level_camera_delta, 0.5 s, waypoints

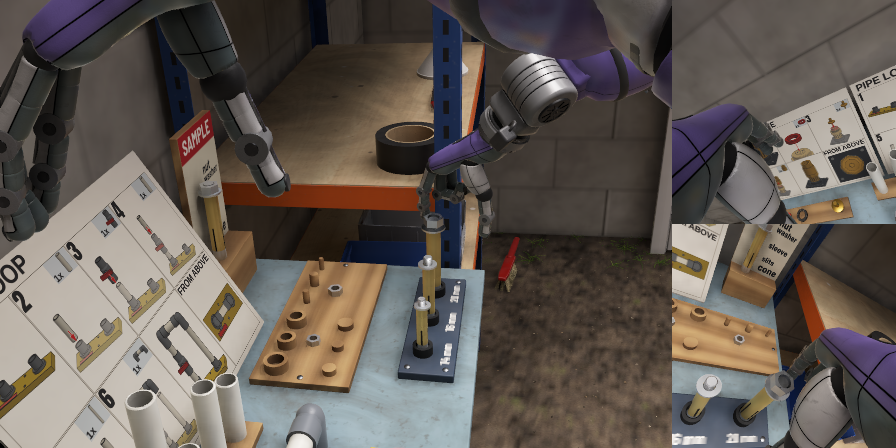R 129 470 913, 0 100 0, -77 0 64, 52, tips 15 2 124, 15 95 125, 7 44 74, -10 40 66. L -103 148 346, 0 100 0, 100 0 8, 96, tips 15 12 123, 21 -106 124, 4 -106 125, -13 -107 122. Base. Camera 597, -3 45 89, 100 7 0

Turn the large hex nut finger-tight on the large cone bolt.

R521501477500500500498t500500500i500496501m500500500r500500499 L500501500 B500500500
